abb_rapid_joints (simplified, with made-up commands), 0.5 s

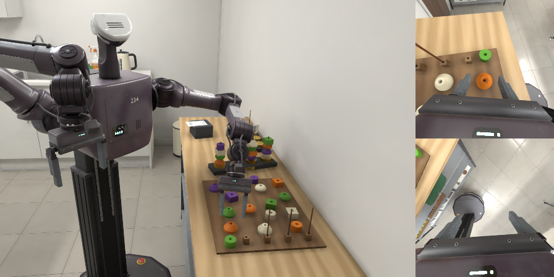R joints 10 137 19 129 -74 53 141, 333 -295 317, 0 0 -100, 0 -100 0, 110. L joints 70 53 -79 105 -53 -5 -105, 533 103 71, 29 -49 -82, -86 -51 0, 62. Torso joints 729. Base. Camera 993 -640 702, -57 73 -38, 78 62 3
T_ROB_R: MoveAbsJ [9.6,137.1,19.0,129.1,-74.1,52.9,141.3], v10, fine, tool0;
T_ROB_R: g_MoveTo 110.0;
T_ROB_L: MoveAbsJ [70.5,53.5,-79.2,104.7,-53.3,-4.8,-104.6], v10, fine, tool0;
T_ROB_L: g_MoveTo 62.3;
Set_torso [728.7];
Set_base [0.0,0.0,0.0];

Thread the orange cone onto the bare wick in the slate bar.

T_ROB_L: MoveAbsJ [70.6,52.3,-79.5,103.8,-53.2,-5.0,-105.4], v20, fine, tool0;
Set_base [-0.1,0.1,0.0];
